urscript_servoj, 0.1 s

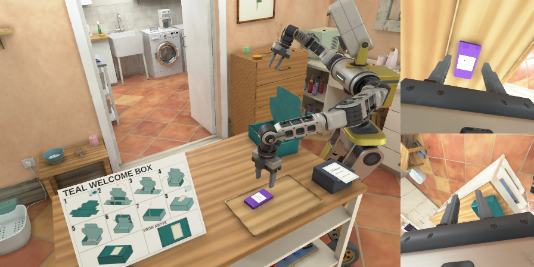R joints 130 71 -95 123 101 -91 -38, 393 -268 324, 44 7 -90, -90 0 -44, 32. L joints 97 52 -115 50 106 -78 33, 529 487 89, 0 0 -100, -61 79 0, 61. Torso joints 439. Base. Camera 681 1349 800, 9 -86 -49, -100 -7 -6
servoj([2.2660, 1.2365, -1.6606, 2.1456, 1.7558, -1.5880, -0.6599]) # right
rq_move(181) # right
servoj([1.7016, 0.9053, -2.0082, 0.8730, 1.8512, -1.3672, 0.5796]) # left
rq_move(114) # left
set_torso([0.439])
set_base([0.000, 0.000, 0.0000])

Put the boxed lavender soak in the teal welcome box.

servoj([2.2649, 1.2363, -1.6614, 2.1462, 1.7548, -1.5868, -0.6595]) # right
servoj([1.6923, 0.8945, -2.0677, 0.8612, 1.8984, -1.3191, 0.5656]) # left
rq_move(93) # left
set_base([0.000, 0.000, -0.0003])
